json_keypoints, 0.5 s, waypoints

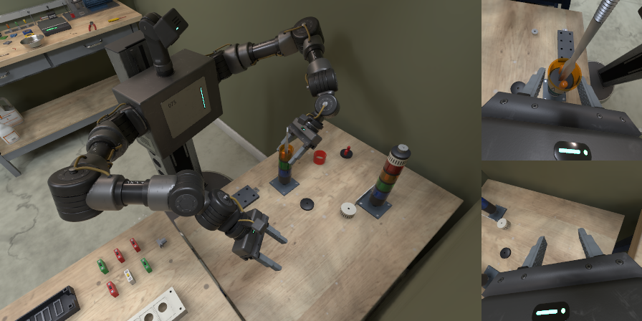R 722 -244 188, 68 28 -68, 38 -93 0, 62. L 535 72 165, -28 -68 -68, -92 38 0, 62. Base. Camera 880 -498 862, -48 48 -73, 76 64 -8
{"right": {"points": [640.6, -277.1, 269.7, 706.1, -205.6, 188.0, 737.2, -281.5, 187.8]}, "left": {"points": [568.5, 153.6, 246.5, 497.5, 87.9, 164.5, 573.1, 56.8, 164.7]}, "base": [0.0, 0.0, 0.000]}

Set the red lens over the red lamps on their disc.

{"right": {"points": [640.7, -277.0, 269.9, 706.2, -205.6, 188.1, 737.3, -281.4, 187.9]}, "left": {"points": [584.4, 190.2, 282.3, 512.5, 124.2, 200.1, 593.6, 92.9, 200.3]}}
